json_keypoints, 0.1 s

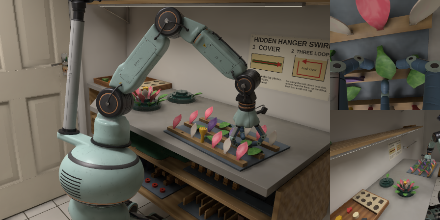R 178 -472 28, 15 -1 -99, -80 -59 -11, 48, tips 0 -32 133, 28 16 133, -28 16 133. Base. Camera -830 -818 499, 77 55 -32, 59 -81 2
{"arm": {"points": [160.8, -470.5, 146.3, 205.8, -451.9, 31.5, 151.2, -491.8, 23.8], "thumb": [0.0, -31.8, 132.7], "index": [27.9, 15.8, 133.1], "middle": [-27.8, 16.2, 133.0]}, "base": [0.0, 0.0, 0.000]}

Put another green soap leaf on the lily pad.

{"arm": {"points": [160.5, -470.5, 144.3, 205.6, -451.8, 29.5, 150.8, -491.8, 21.7], "thumb": [0.0, -31.6, 132.7], "index": [27.9, 15.7, 133.1], "middle": [-28.0, 16.2, 132.9]}, "base": [0.0, 0.2, 0.000]}
